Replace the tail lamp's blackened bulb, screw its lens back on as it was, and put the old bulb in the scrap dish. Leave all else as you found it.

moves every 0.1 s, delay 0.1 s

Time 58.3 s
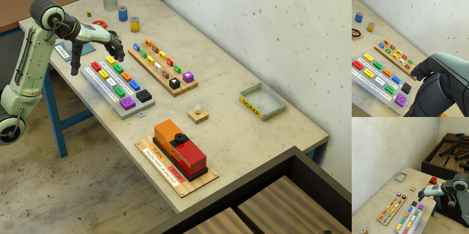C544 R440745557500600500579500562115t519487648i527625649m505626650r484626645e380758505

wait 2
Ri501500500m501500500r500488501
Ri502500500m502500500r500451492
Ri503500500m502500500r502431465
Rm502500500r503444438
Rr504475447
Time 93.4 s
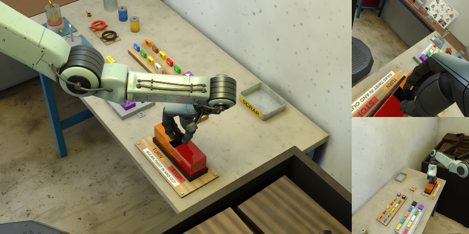C544 R503772506501600501426500568020t520536648i531575650m508575650r486551568e444700491

Rt500512497i499494498m500495498
Rt501500500i500500501m500499500r501499500
Ri500501500m500501500
Rt500500499
R500500500500509501500i500501500m500501500
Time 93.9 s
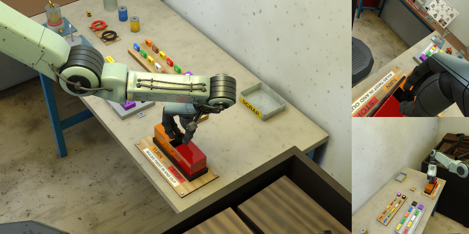C544 R503772506500600500426500568024t521533649i531576650m508576650r487551568e444700491

R500500500500526500500t499500500i500502500m500502500
R499500500500537500500t500497500i500506500m500505500r500500501
R498500500500541500500t500495500i500506499m500506500r500498506
R499500500500542500500t500496500i500504500r500497507
R500500500500543500500t499499500r500498507
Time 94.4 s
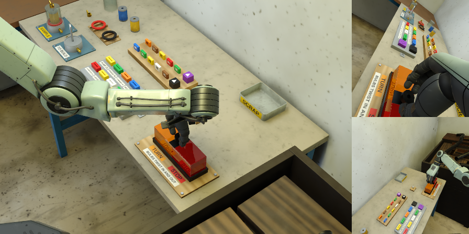C544 R503772506500600500484500599035t520529648i531583650m508582650r487549573e428716486

R500500500500543499500r500500506
R499501500500543499500t500501500
R499501500501542499500
R500500500501540499500r500500501
R500500500500538500500
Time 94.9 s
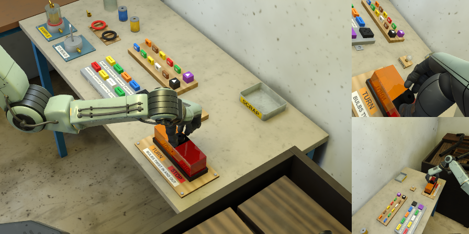C544 R503772506500600500554500584034t520529648i531583650m508583650r487549579e409728488

R500500500499536500500
R500500500499535499500
R500500500500533499500
R499500500500531499500
R500501500499531500500
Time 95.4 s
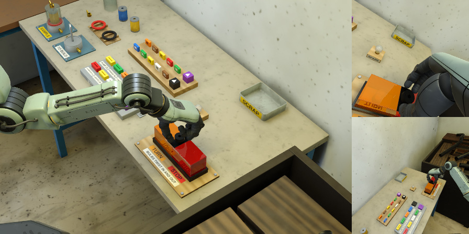C544 R503772506500600501595500532034t520529648i531583650m508583650r487548579e393734492

R500501500499531500500
R500500500499531500500
R500500501499531500500
R500500501499531500500
R500500500499532500500
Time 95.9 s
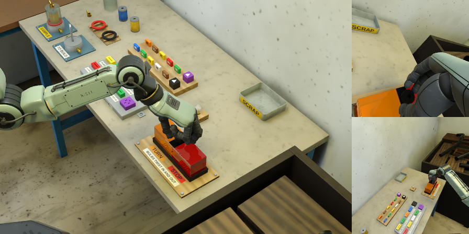C544 R503772506500600501596500473034t520529648i531583650m508583650r487548579e390735497

R500500500500533500500
R501500501500534500500
R501500501499536501500
R500500500499539501500
R500500500500541501500
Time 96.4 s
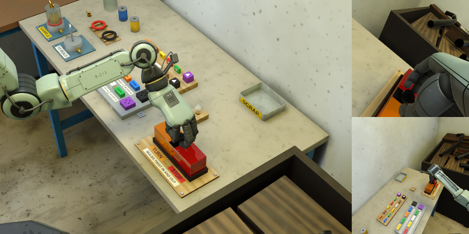C544 R503772506501600500558500419034t520529648i531583650m508583650r487548579e399732503

R500500500500541501500
R500499501500540501500
R500499501500537501500t500501500i500497500m501498500
R500499500500523502500t500505500i500493500m501495500
R500500499500508502500t500508500i500491500m500492500
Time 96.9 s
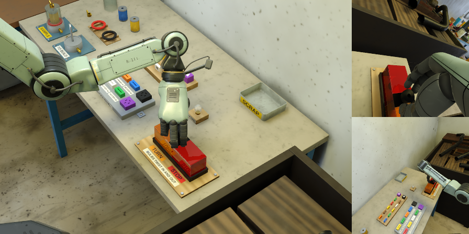C544 R503772506501600500487500401030t520531648i531580650m508581650r487548579e420720511

Rt500510500m500490500
R500499500500497500500t500501500m500495500
R500500501500482500500t500504499i499495499m500498499
R500500501500467500500t501514496i498491497m499495497r500500498
R499500501500460500500t502523493i498487496m499490495r500500496
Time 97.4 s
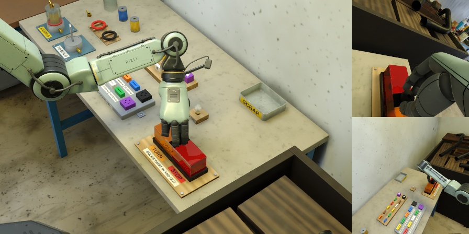C544 R503772506500600500512500401021t520535649i531575651m508575650r487548579e414724509

R499500500500459500500t502525492i498486495m499489495
R500500500500459499500t502525492i498485495m500488495r500500497
R500499500500460499500r500500497
R499499500501462499500r500500497
R500500500501464499500r500501497
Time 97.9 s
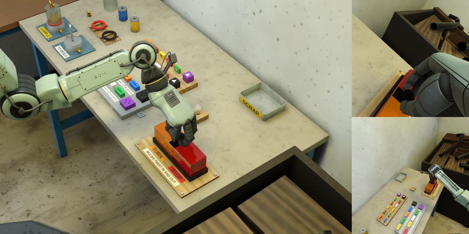C544 R503772506499600500578500437019t520536649i532574650m508575650r487549573e395733501

R500499500500466499500m499488495r500501497
R500499500500468500500
R500500500501469500500r500501497
R500500500501469499500
R499499500500469499500
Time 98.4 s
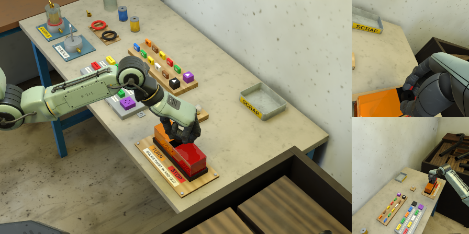C544 R503772506500600500599500489019t520536649i532574650m508574650r487550569e390735496

R500500500500469500500r499502499
R500500500500469500500
R500499500500469500500
R500500500500468501500
R500500500501466501500
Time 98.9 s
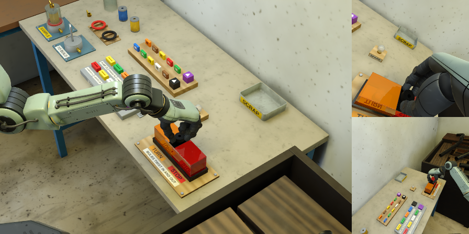C544 R503772506500600499585500553019t520535649i532574650m508574650r486552567e396733491

R500500500501465500500
R500500500500463500500
R500500501500461500500
R500500501500459500500
R500500500500458501500
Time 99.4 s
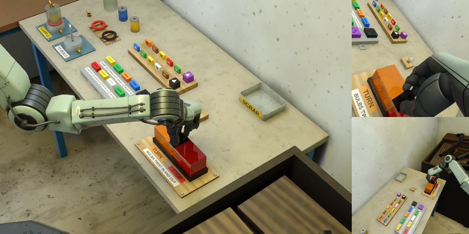C544 R503772506501600500527500596019t520535649i532574650m508574650r486552567e415725487

R500500500500457501500
R500500501500457500500
R500500501499458500500
R500500500499459500500
R500500500499460501500
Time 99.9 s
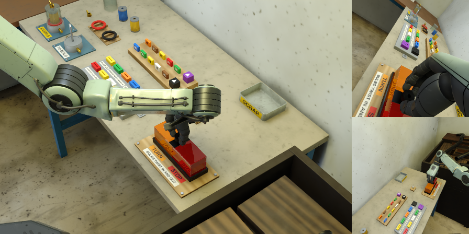C544 R503772506501600500455500589019t520535649i532574650m508574650r486552567e434711487

R500499501499469501500
R500497501499486500500
R499497500
R499498500499500500500
hold
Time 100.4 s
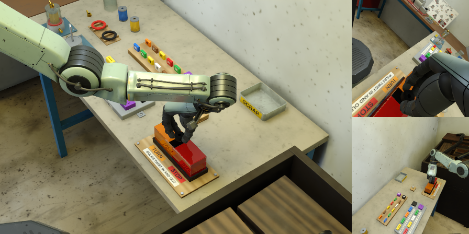C544 R503771506500600501426500568019t520535649i532574650m508574650r486552567e444700491

hold
hold
hold
R501497500500502500500t501524492m500490496
R501493500500505500500t501521493i497488496m500491496
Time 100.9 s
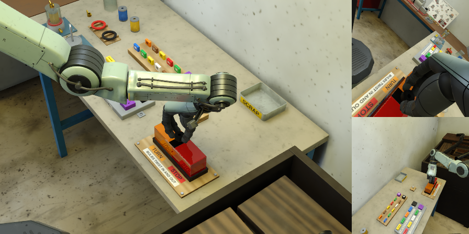C544 R503771506500600500427500568019t520535649i532574650m508574650r486552567e444700491

R501492500500511500500t501519495i497489497m500492497
R499493500500516500500t502517495i498490497m500492497
R498494500500517499500t502516495m500493497
R498494500500518499500t502515496i498491497
R498495501500518500500i498491497
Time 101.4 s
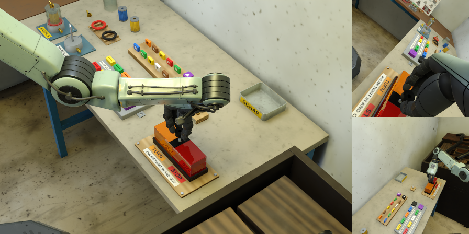C544 R503766506501600500450501586020t519535649i531574650m508575650r486552567e437708488

R497496503500518500500t502515496m500494498
R491497510500518500500t502514496
R483497518501518500500
R476498524501518500500i499492498
R473500527500518500500
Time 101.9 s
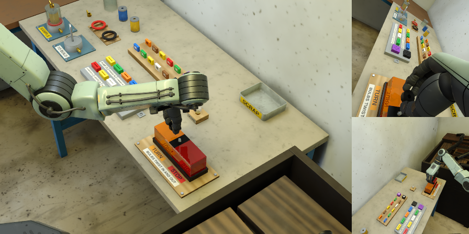C544 R496764513500600500483500598020t519534648i531574650m508575650r486552567e422721490

R473501528500518500500
R473501528500518500500
R473500528501518500500
R473501527501518500500
R476505525501518500500
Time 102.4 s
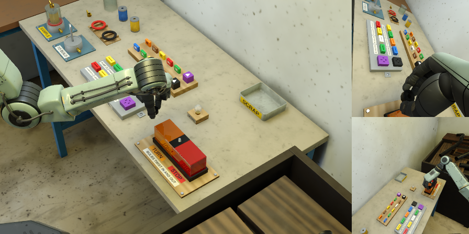C544 R482764528501600499515500599020t519535648i532574651m508575650r486552567e403730494

R480510521501518500500
R485520515500518500500
R490529510500518500500
R495537505501518500500
R499540501501517500500
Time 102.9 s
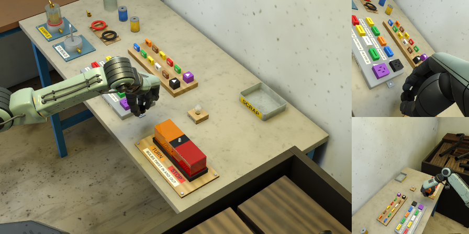C544 R474777537500600500551500586020t519535648i532574651m509575650r486552567e379737495

R500536500500514500500
R500529500500510499500
R500522499500505499500
R500517499t501510498i498493498m500496498
R500510500t500503499i499498499m500498499
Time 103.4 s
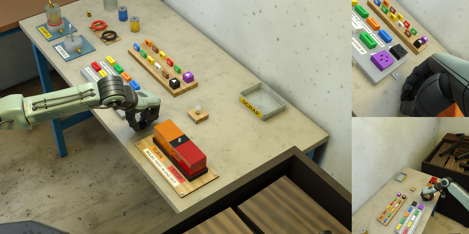C544 R473792537500600500564500577020t519535648i531574651m509575650r486552567e374737495

Rt500499500i500501500m500501500
hold
Ri500501500m500501500
Rt500499500i500501500m500501500
Rt500497500i500504500m500503500
Rt500493500i500510500m500508500r500498503
Rt501491500i500514500m500508500r501497507
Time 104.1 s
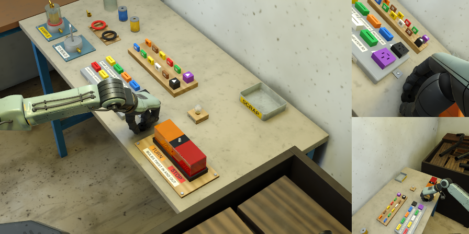C544 R473793537500600500564500577025t519532649i531576650m509577650r486552567e373737495

R500500500t501496500i500508500m500501500r501497508
R500492500t501496500i499506499m500501500r500499506
R500481500t500496500i499507499m500504500r500500505
R501468500t500494500i500505500m500508500r500500503
R501457499t500492500i500505501m500510500r500500502
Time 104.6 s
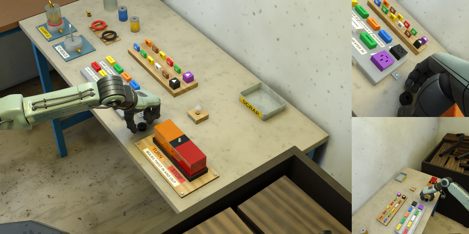C544 R473787537500600500564500577047t520522649i530591649m509586650r487549578e374737495

R505453495500501500500t500491500i500506501m500510500
R512455488500502500500t500490500i500508500m500511500
R523468477500505501500t500491500i500509500m500509500
R533486467500509501500t500495500
R538497462500510500500t500499500
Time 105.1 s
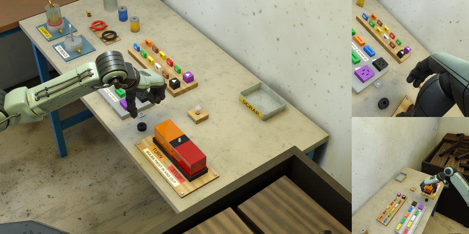C544 R481766529500600500569499573074t520508649i531602650m509602650r486549579e384736495

R538500461499510500500
R538502461499510500500
R537505463500510500500t500502500m500499500
R526516474500507499500t500504500i500497500m500497500
R513528487499503499500
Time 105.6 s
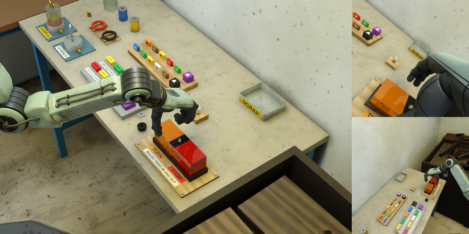C544 R501768509499600501581500558074t520509649i530604650m509603650r486549579e397732491

R504531496i500496500
R500525500t500504500i500500499m500498500
R499515501t500501500i500501500m500499500
Rt500503500i500498500m500496500
R500501500t500506500i500493500m500493500
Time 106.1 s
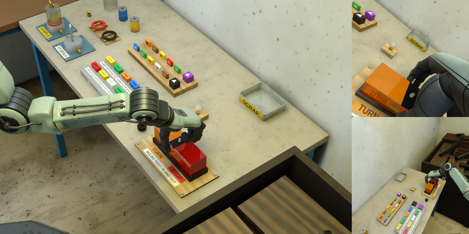C544 R503780506500600500582500557067t520514649i530601650m509600650r486549579e396733491

Rt500509500i500490500m500490500
Rt500510500i500490500m500494500
Rt500498500i500495500m500499500
Rt500500499i500499500m500498499
Rt500506499i500498499m499495498r500500499
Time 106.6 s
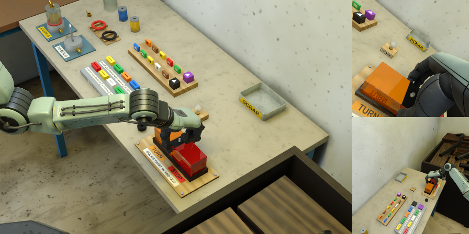C544 R503780506500600500582500557054t520518649i531591650m509592650r486549579e396733491

Rt501513498i500496499m499494498r500500496
R500494500t501514499i500495499m500494499
R500486500i500494500m500493499r500500497
R500475500r500500497
R500466500i499494499r500500497
R501460501r500501497
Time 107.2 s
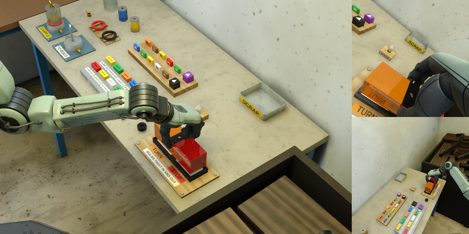C544 R503772506500600500582500557051t520520649i531591650m508590650r487549574e398732491

R504459501r500501497
R519469505
R536483510r500501497
R547494513
R551500513
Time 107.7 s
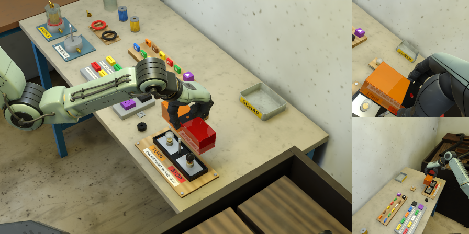C544 R511757509500600500582500557051t520520649i530590650m508590650r486550570e409728491

R546510512t500513498r500501499
R538522510
R525535507
R511545503
R502544501
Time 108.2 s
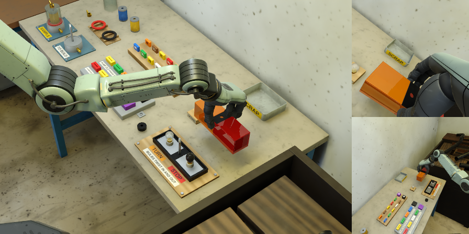C544 R534766515499600500582501558051t520520649i530590650m508590650r486552568e427717493

R499536500
R499526499
R499520499t500512499m500494499
R499512500t500505500i500498500m500497500
Rt500499500i500501500m500500499
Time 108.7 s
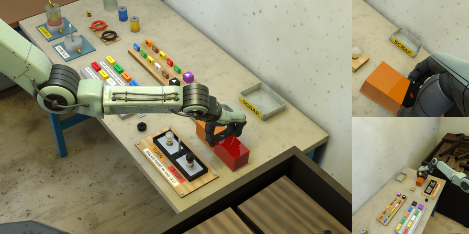C544 R535785515500600500582500557051t520520649i530590650m508590650r486552568e428716493

Rm500501500
Ri500501500
Rt500499500i500501500m500501500
Rt500498500i500502500m500502500
Rt500494500i500505500m500507500r500499502
Rt500495500i500506500r500498506
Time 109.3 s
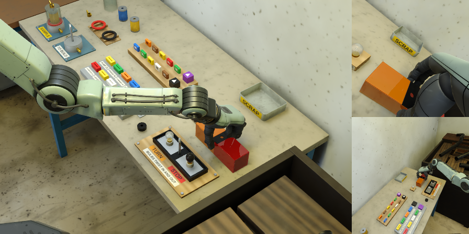C544 R535785515500600500582500557057t519517649i531593650m508593650r486552568e427716493

Rt500498500i500504500r500497508
R500496500m500501500r500498508
R500486500t500498500i500503500m500502500
R500474500t500504500i500497500m500497500r500500504
R500463500t500508500i500493500m500493500r500500502
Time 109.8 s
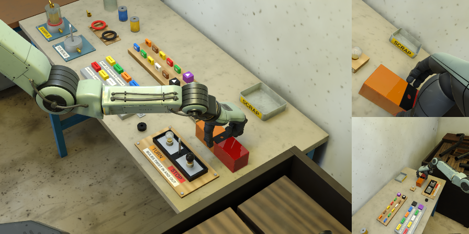C544 R535779515500600500582500557066t519513649i531599650m508599650r487548579e427717493

R497461498500502500500t500511500i500490500m500490500
R491469493500507500500t500510500i500494500m500495500
R486481489500512501500t500503500i500495500m500495500
R484491488500515501500t500503500i500496500m500495500
R484497487500517500500t500503499i500498500m500497499
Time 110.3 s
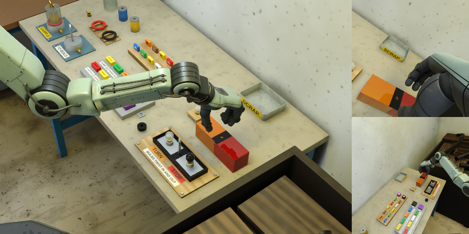C544 R530765511500600500589500546044t520524649i531588650m508589650r487548580e422721493

R482500486500518500500t500499500m500499500
R481501486500518501500t500501500i500499500m500499500
R481501485500518501500t501509498i500495499m500495499r500500498
R481501485499518500500t500501500i500499500m500499500r500501500
R482501486499518500500r500500501
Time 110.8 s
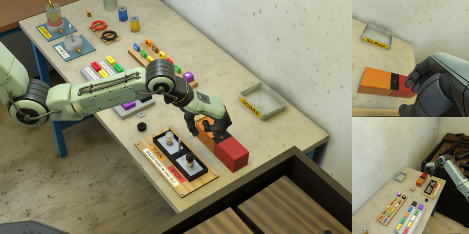C544 R520765503500600500599500513033t520531648i531584649m508583649r487548579e408728494

R483501487500518500500r500500501
R485503488500518501500m500501500
R487509490499518501500
R491518493499518500500
R493525495500517500500t500503500i500498500m500498500
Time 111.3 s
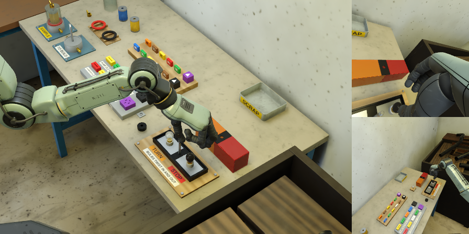C544 R512768497501600500597500477039t519527649i531585650m508585650r487548580e398732495

R496525497500513501500t500504500
R499523499499508500500t500501500i501500500m500500501
R501521500t500501500i500499500m500499500
R500517501t501508498i499496499m500496498r500500498
R500508501500500500500t500502500i500498500m500497500r500499500
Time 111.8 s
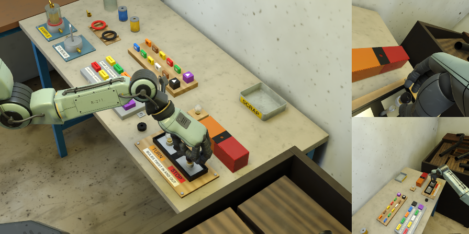C544 R510781496500600500592500461034t520530649i531584650m508584650r487548580e395733496

R500502500t500503500i500496500m500495500r500500501
Rt499504501i500494501m500493501r500500501
Rt500508500i500491500m500491500
Rt500509500i500493500m500495500
Rt500499500i500495500m500499500
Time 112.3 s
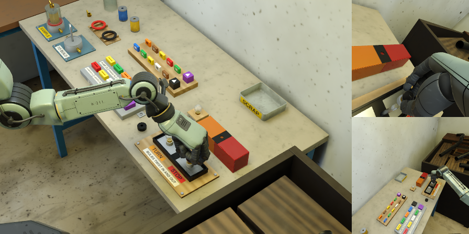C544 R510782496500600500592500461017t520537649i531574650m508574650r487548580e395733496

Rt500504498i500498499m500497498
Rt501514496i499494498m499492497r500501497
R500500500500496500500t502524492i498490496m499488495r500500496
R500499500500485500500t503526491i498489496m499488495
R500500500500476500500i498488496r500500497
R500500500500472500500t501524491r500500497
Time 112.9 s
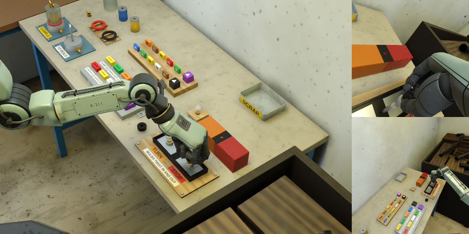C544 R510782496500600500596500470014t521539648i531572650m507572649r487548576e395733495

R500500500500471500500r500500497
R500500501500471500500t497524492r500501497
R500500501500472500500r500501497
R500500501501471500500
R500500501501470501500t496524491r500501497
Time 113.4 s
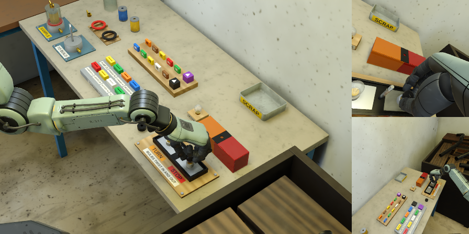C544 R510782495501600499596500529013t523539648i531572650m507571649r487549571e398732490

R500500501500468501500
R501500500500467500500
R501501500500466500500i498490496r500502498
R501501501500464500500
R501501501500464501500
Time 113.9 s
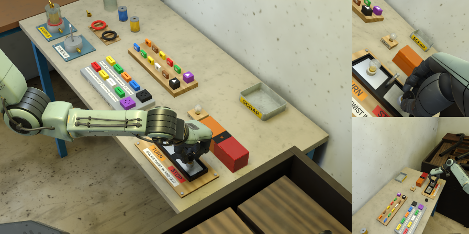C544 R510782496501600500559500580013t520539648i531571649m507572649r486552567e414725484

R501501501500464501500
R501501501500465501500
R501499501500474501500
R500497501
R500497501499498500500
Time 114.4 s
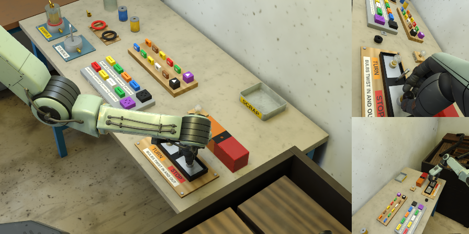C544 R510781495500600500506500600013t519539648i531571649m507573650r486552567e430713481

R499498501
hold
hold
R501499500
R500491500t501520493i498492497m501489495
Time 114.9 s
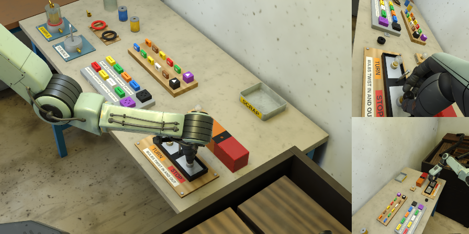C544 R510781496500600499505500600013t518540648i531571649m507573650r486552567e430714481

R500480501t501517494i499493497m501490496
R499467501t501516495i499494498m500491496
R498459505t501514496m500492497
R495466520500501501500i498495499
R490479537500502501500t501513496
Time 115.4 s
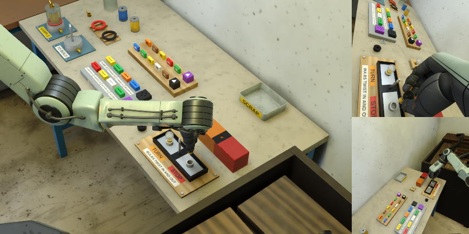C544 R510767497501600499505500600014t518539648i531571649m508574650r486552567e429714481

R487491548500503500500
R486498552500503500500t501512496i499495498
R487502552501503501500t501512497m500492497
R487502551501503500500
R487502551501503500500i499496499
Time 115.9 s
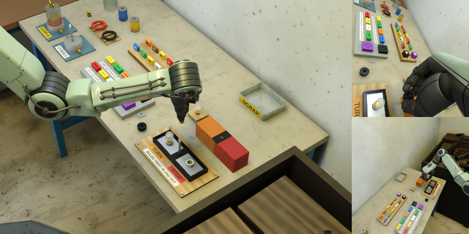C544 R503761525500600499511501599014t518539648i531571649m509574650r486552567e420722495

R487502551501503500500m499492497
R487508550501503500500
R488516545500503500500
R492532530500502500500
R496543515
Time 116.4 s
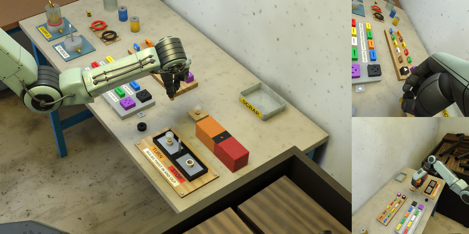C544 R496767551500600499517501599014t518539648i531572650m508574650r486552567e413725504

R498542505
R500534500
R500524498t502511497
R500517499t501509498i499496499m500494498
R500509500t500503499i500499499m500498499
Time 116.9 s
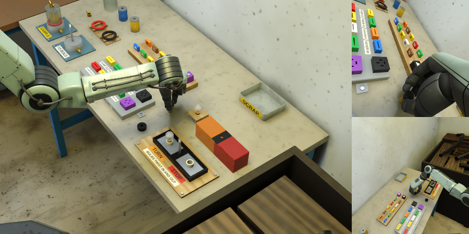C544 R495785553499600499517501599014t519539648i531572650m508574650r486552567e412726504

Rt499500500i500501500m500501500
Rt499500500
Rt500499500i500501500m500501500
Ri500501500m500501500
Rt500497500i500503500m500503500
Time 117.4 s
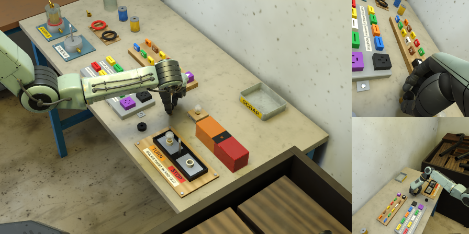C544 R495787554500600499517501599018t519537649i531573650m508575650r486552567e412726504

Rt500493500i500509500m500507500r500498504
Rr500498506
Rt501500500i499501500m500499500r500499506
R500493500t501500500i499501500m501500500r500499507
R500483500t501496500i500504500m500504499r500499506
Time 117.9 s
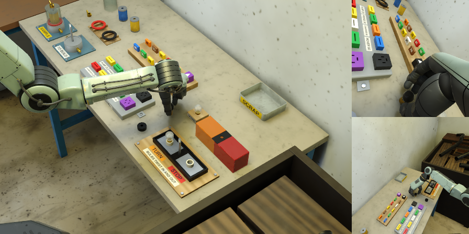C544 R495787553500600499517501599029t519532649i531580650m508580650r486550573e412726504

R506474499500502500500t500493500i500508500m500508499r500498505
R515468497500505500500t500494500m500506500
R529476495500509500500
R543493494500512500500
R544501494500512500500
